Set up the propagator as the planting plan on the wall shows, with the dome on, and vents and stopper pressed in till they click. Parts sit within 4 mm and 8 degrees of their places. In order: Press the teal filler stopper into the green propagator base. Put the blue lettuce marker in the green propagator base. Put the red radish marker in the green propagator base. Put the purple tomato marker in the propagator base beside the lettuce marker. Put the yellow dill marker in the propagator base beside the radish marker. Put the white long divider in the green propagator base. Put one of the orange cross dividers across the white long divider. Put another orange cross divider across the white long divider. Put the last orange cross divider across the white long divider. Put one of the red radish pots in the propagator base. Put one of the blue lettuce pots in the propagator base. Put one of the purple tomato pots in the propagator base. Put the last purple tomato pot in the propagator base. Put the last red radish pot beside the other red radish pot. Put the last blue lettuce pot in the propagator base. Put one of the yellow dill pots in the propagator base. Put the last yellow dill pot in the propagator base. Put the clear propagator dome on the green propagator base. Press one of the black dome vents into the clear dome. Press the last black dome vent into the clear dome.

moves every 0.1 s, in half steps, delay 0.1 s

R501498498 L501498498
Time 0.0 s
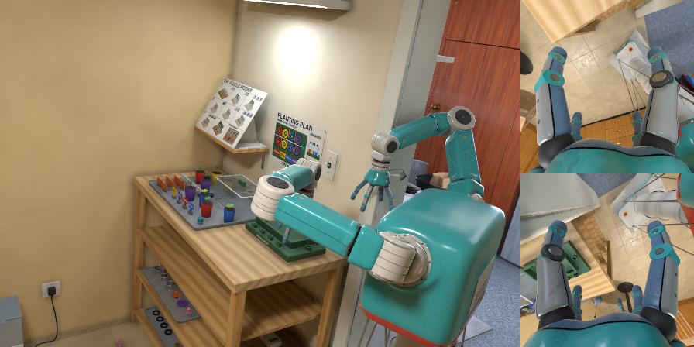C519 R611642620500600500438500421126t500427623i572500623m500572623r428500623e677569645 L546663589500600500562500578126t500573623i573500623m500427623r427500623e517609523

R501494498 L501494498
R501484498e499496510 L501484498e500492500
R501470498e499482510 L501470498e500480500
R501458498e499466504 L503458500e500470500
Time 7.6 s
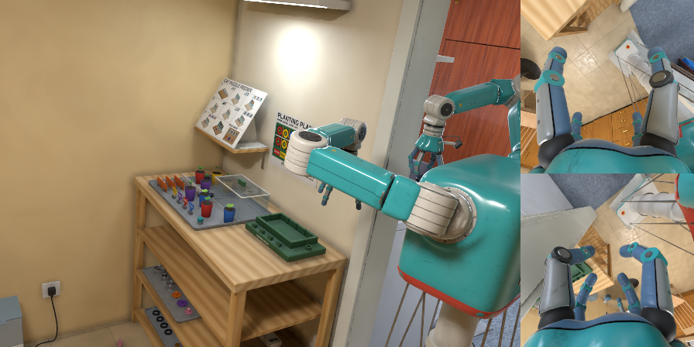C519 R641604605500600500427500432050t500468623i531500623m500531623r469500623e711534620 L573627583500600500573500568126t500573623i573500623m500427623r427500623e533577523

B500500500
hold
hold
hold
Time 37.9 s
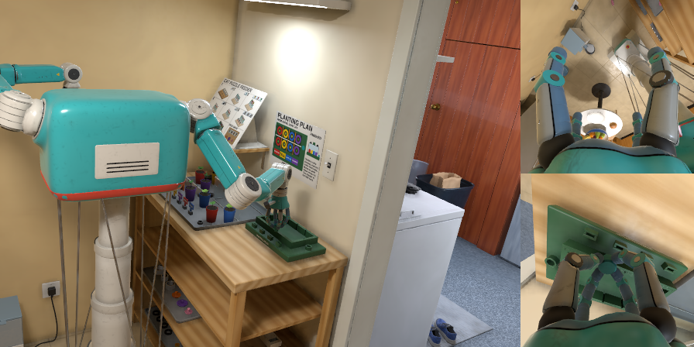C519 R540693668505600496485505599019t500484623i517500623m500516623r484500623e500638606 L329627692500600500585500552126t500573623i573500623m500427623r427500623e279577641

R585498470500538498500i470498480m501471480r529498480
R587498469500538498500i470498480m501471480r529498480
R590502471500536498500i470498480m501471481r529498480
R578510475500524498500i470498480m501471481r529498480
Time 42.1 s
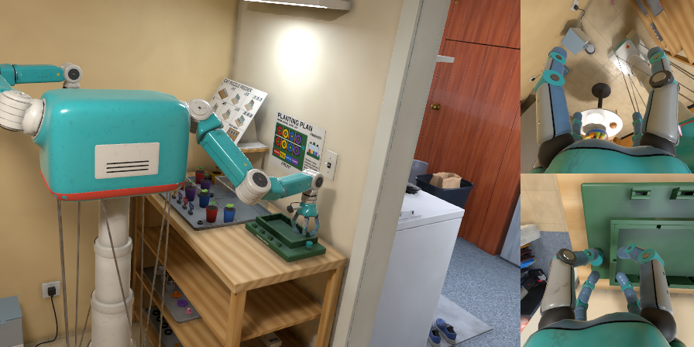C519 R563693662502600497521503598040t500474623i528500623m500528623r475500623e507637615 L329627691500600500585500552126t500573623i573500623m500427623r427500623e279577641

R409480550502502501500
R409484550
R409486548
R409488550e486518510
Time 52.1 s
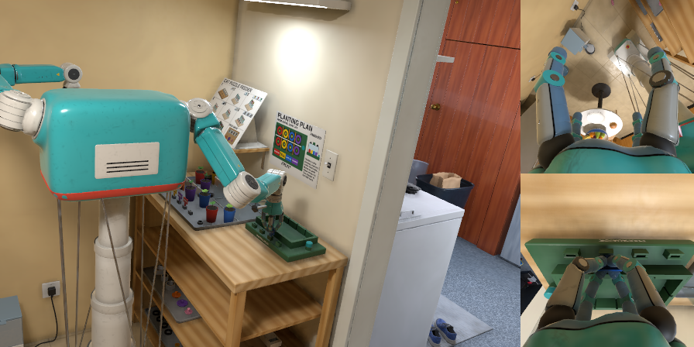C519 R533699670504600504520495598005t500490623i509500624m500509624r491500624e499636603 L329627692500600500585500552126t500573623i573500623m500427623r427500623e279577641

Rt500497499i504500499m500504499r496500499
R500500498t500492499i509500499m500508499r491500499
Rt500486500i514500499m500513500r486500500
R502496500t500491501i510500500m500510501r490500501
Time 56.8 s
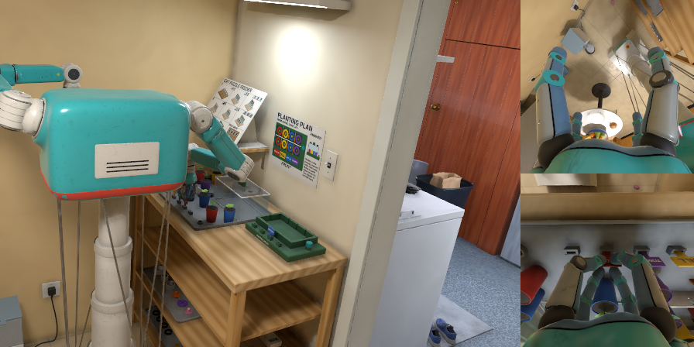C519 R440704737500600500524500597010t500489624i514500623m500512624r486500623e495646689 L329627692500600499585500552126t500573623i573500623m500427623r427500623e279577641

Rt500501499i494500500m500493499r506500500
Ri494500500m500499499r501500500
R500494500t500504498i498500498m500495497r503500498
R502474500t500509496i492500495m500489494r509500495
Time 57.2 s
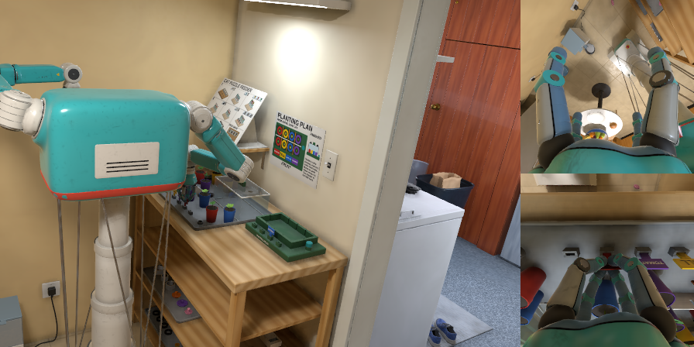C519 R440704737500600500524500597005t500490624i510500624m500509625r490500624e495646689 L329627692500600499585500552126t500573623i573500623m500427623r427500623e279577641

R506450499t500513494i487500491m500482490r515500491
R528434489t500514492i483500489m500480488r518500489
R553430481500498498500t500513493
R573436470501498498500i485500491r516500490
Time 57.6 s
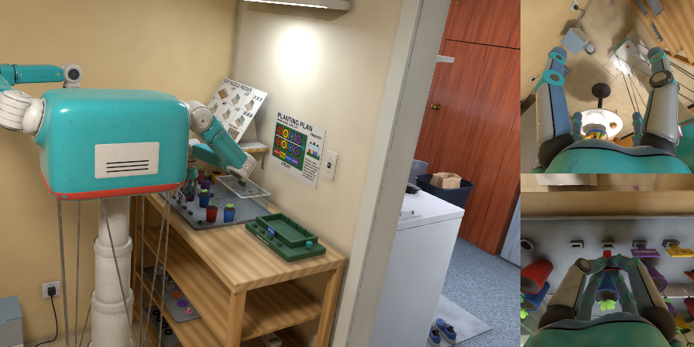C519 R443695736500600500524500597001t500493623i509500623m500508624r491500623e498643689 L329627692500600499585500552126t500573623i573500623m500427623r427500623e279577641

R583444462501500498500
R587452453501500496500
R586456445501498496500
R582462439501498496500
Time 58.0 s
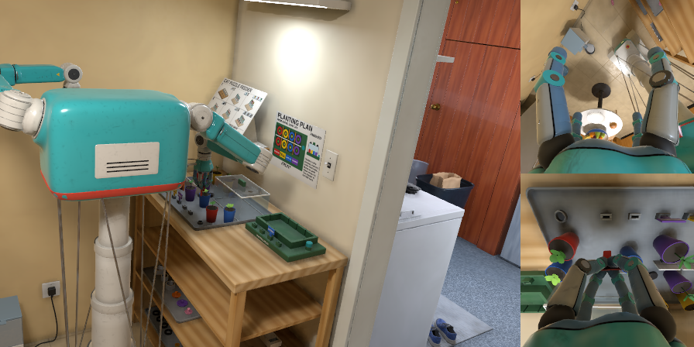C519 R460683728502600501523498597001t500493623i508500622m500508624r491500623e514632680 L329627692500600499585500552126t500573623i573500623m500427623r427500623e279577641

R581468436503500495500
R582480431
R584492431501500496500
R585506433501498496500
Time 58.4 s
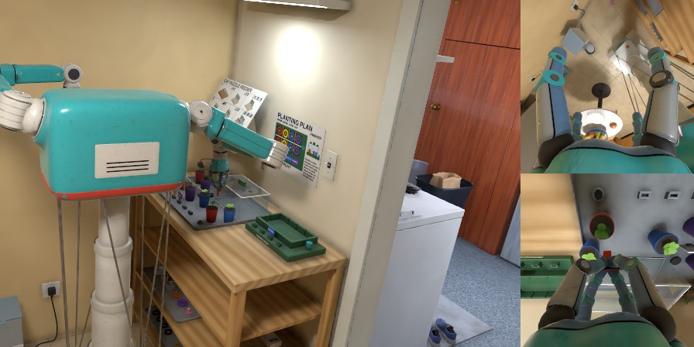C519 R477677715505600503522496597001t500493624i508500622m500508624r491500623e526619660 L329627692500600499585500552126t500573623i573500623m500427623r427500623e279577641

R586518439503498495500
R588528446e494492395
R592534454501500496500e475526395
R592540462501500496500e459550405
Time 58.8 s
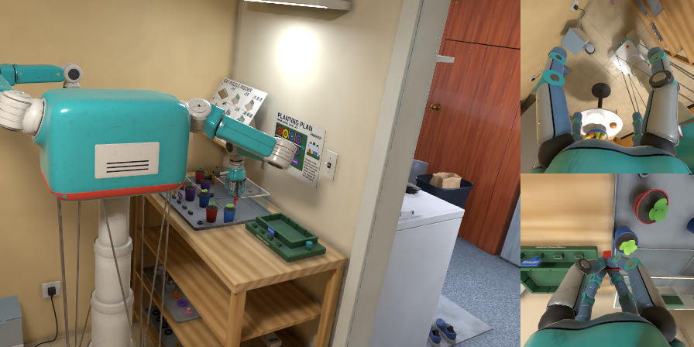C519 R496681701507600505521494598001t500493624i508500622m500508624r491500623e528613637 L329627692500600499585500552126t500573623i573500623m500427623r427500623e279577641

R587544467501498496500e453554425
R566546476e460548452
R544542486e477530479
R523524494
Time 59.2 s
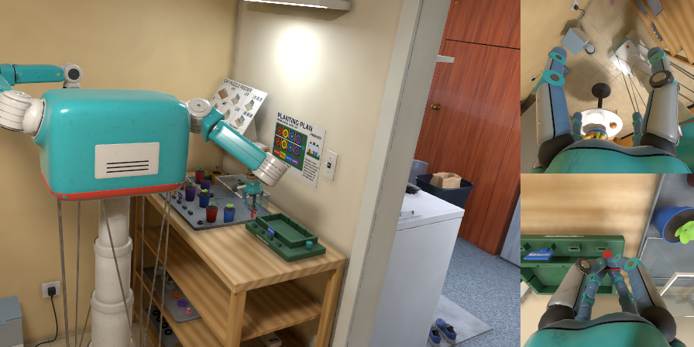C519 R514691694509599506520493598001t500493624i508500622m500508624r491500623e519623620 L329627692500600500585500552126t500573623i573500623m500427623r427500623e279577641

hold
hold
hold
hold
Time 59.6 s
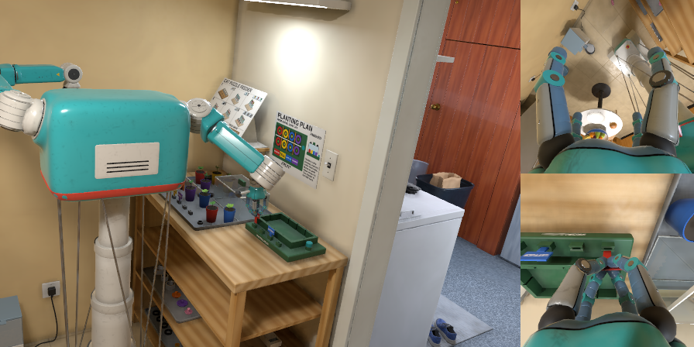C519 R517694694509599506520493598001t500493624i508500622m500508624r491500623e518625619 L329627692500600499585500552126t500573623i573500623m500427623r427500623e279577641

hold
R498500500
hold
R500498500
hold
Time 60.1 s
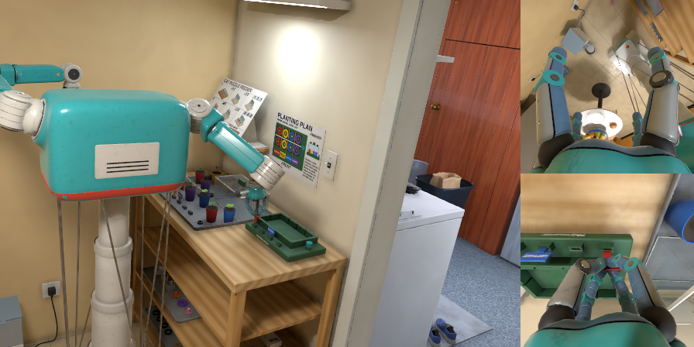C519 R517694694510599506520493598001t500493624i508500622m500508624r491500623e518625620 L329627692500600499585500552126t500573623i573500623m500427623r427500623e279577641

hold
R500498500499500502500
R502498501494502508500
R502500501492502510500
R500504500
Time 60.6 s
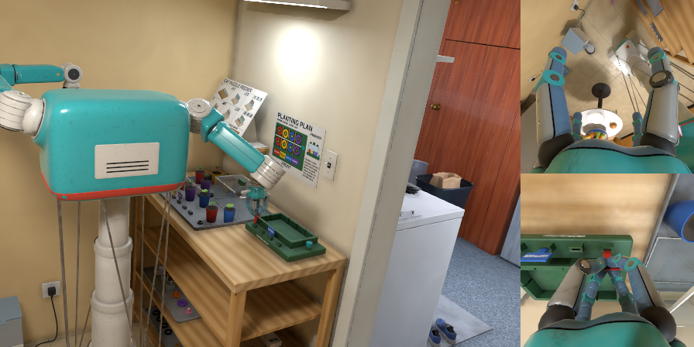C519 R517694694506600503521496598001t500493624i508500622m500508624r491500623e519625621 L329627692500600500585500552126t500573623i573500623m500427623r427500623e279577641

R500508500
R500510500
R500508500
R500508500
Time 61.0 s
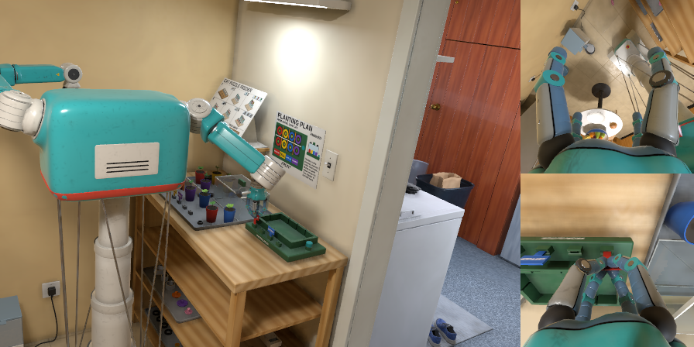C519 R517696694505600502521497598001t500493624i508500622m500508624r491500623e519626622 L329627692500600500585500552126t500573623i573500623m500427623r427500623e279577641

R500510498t500513492i485499491m500482489r516499490
R500510498i485499491r516499490
R500506498i485499491r516499490
Ri485499491r516499490
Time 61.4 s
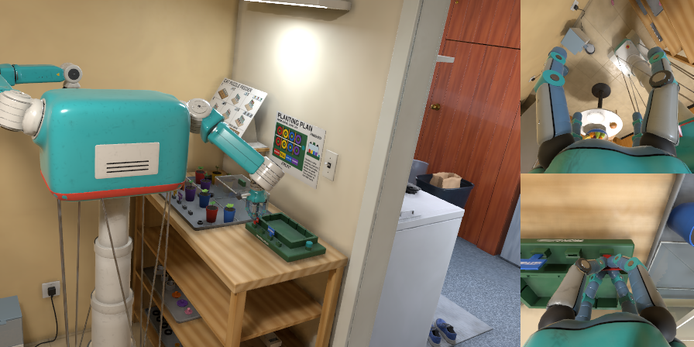C519 R517699694505600502521497598001t500493623i508500622m500508624r491500623e518627622 L329627692500600499585500552126t500573623i573500623m500427623r427500623e279577641

Ri485499491r516499490
Ri485499491r516499490
Ri485499491r516499490
R500500500t500507497i492499496m500491495r508499496
R500502500t500500499i499500500m500499500r501500500
Rt500498500i501500500m500501500r499500500
Rt500497500i503500500m500503500r497500500
Rt500497499i504500499m500504499r496500499
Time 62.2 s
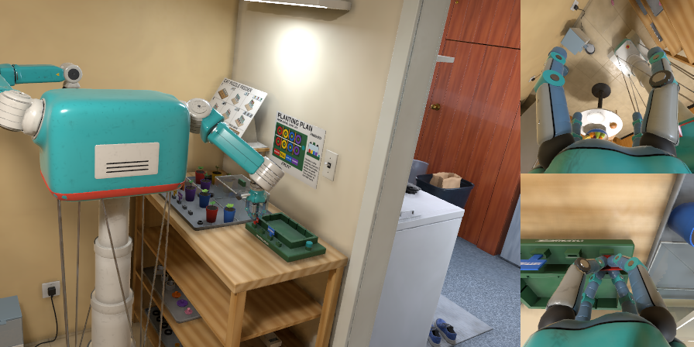C519 R517699694505600502521497598004t500491624i510500623m500509624r490500623e518627622 L329627692500600500585500552126t500573623i573500623m500427623r427500623e279577641

R502500500t500492500i509500500m500509499r492500500
R502496500t500487500i515500500m500515499r486500500
Rt500490500i510500501m500511500r491500500
R500484500i505500500m500506500r495500500
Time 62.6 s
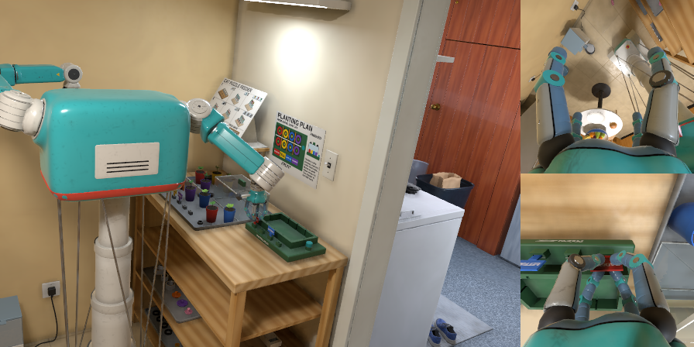C519 R517699694504600502521497598019t500484623i517500622m500516623r483500623e518627622 L329627692500600499585500552126t500573623i573500623m500427623r427500623e279577641

R500464500
R487448505i499500500
R463444517
R441452528
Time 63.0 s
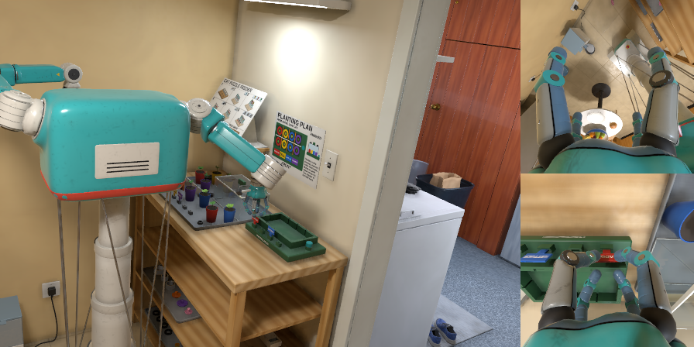C519 R516692695505600502521497598031t500478623i522500623m500522623r478500623e520624622 L329627692500600499585500552126t500573623i573500623m500427623r427500623e279577641

R423466541
R413478549499502502500
R411486552
R412490554499500502500
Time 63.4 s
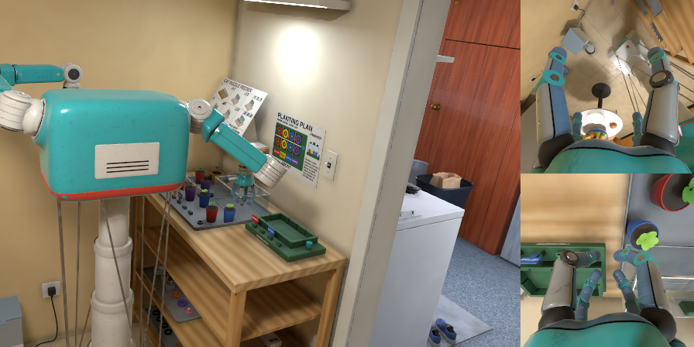C519 R500685703504600501522498598031t500478623i521500623m500522623r478500623e521628633 L329627692500600500585500552126t500573623i573500623m500427623r427500623e279577641

R414494555
R413498559500500502500
R413500559501500504500e480518599
R415502559e476512600
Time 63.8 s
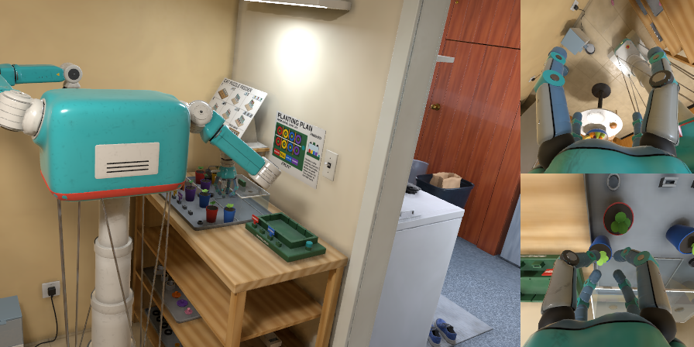C519 R481684715503600501522499598031t500478623i521500623m500522623r478500623e517637652 L329627692500600500585500552126t500573623i573500623m500427623r427500623e279577641

R417502557e470510598
R415502557499500502500e461508597
R415500559e449514590
R415500559500500502500e446510587
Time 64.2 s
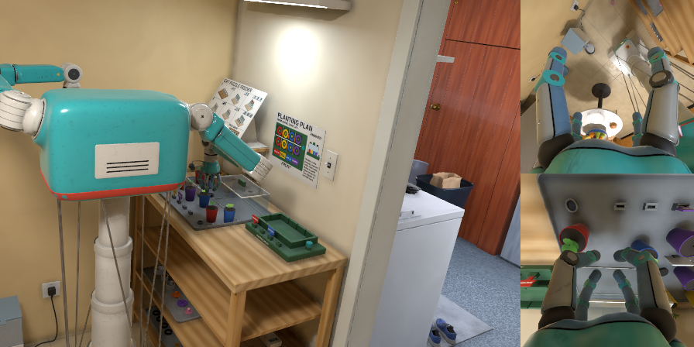C519 R462685728502600500522499598031t500478623i521500623m500522623r478500623e511639675 L329627692500600500585500552126t500573623i573500623m500427623r427500623e279577641

R415500557501500504500e444502583
R417498557e435506575
R417500557
R427506548
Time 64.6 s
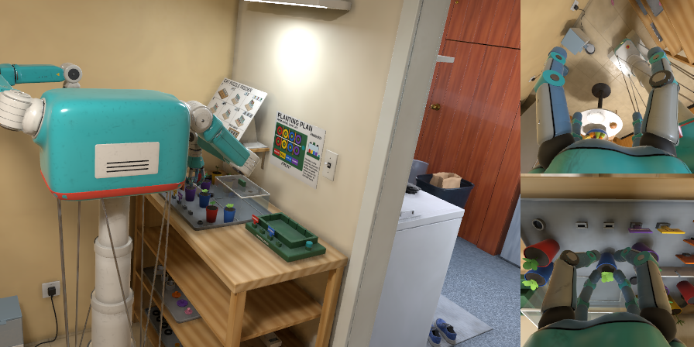C519 R444685741501600500522500597031t500478623i521500623m500522623r478500623e497640693 L329627692500600500585500552126t500573623i573500623m500427623r427500623e279577641

R445514536
R466516520
hold
R500500500
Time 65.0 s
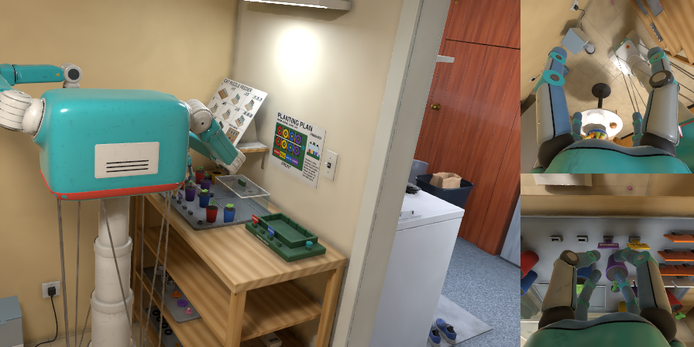C519 R432688750501600500523500597031t500478623i521500623m500522623r478500623e485643701 L329627692500600499585500552126t500573623i573500623m500427623r427500623e279577641

hold
hold
hold
hold
R501496498
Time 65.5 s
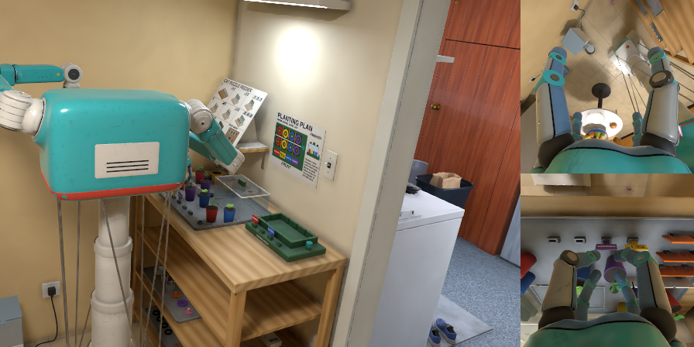C519 R431688750500600500523500597031t500478623i521500623m500522623r478500623e485643701 L329627692500600499585500552126t500573623i573500623m500427623r427500623e279577641

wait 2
R501498498
hold
R502500500t500504500i497500500m500496500r503500500
R500518502t500505500i496500500r504500500
R499538506t500505500i496500500m500495500r504500500
R499550506t500505500i496500500m500495500r504500500
